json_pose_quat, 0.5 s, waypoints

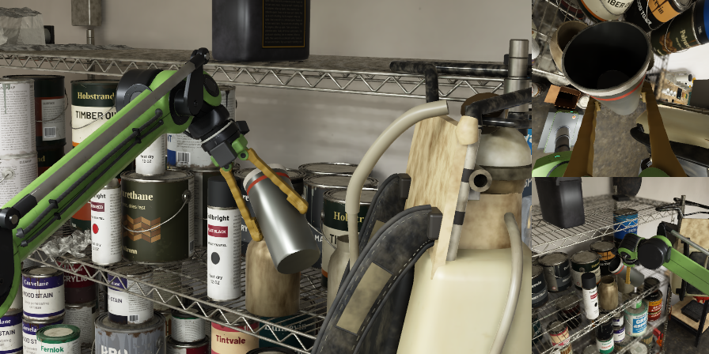R 730 67 1667, 42 -41 -81, 41 -71 57, 78. Camera -363 -938 1990, 72 68 -17, 69 -72 1
{"arm": {"position": [0.730, 0.067, 1.667], "rotation": [0.267, 0.913, 0.268, 0.152], "gripper": 0.078}}

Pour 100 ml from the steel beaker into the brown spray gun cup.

{"arm": {"position": [0.751, 0.043, 1.669], "rotation": [0.301, 0.902, 0.287, 0.116], "gripper": 0.069}}
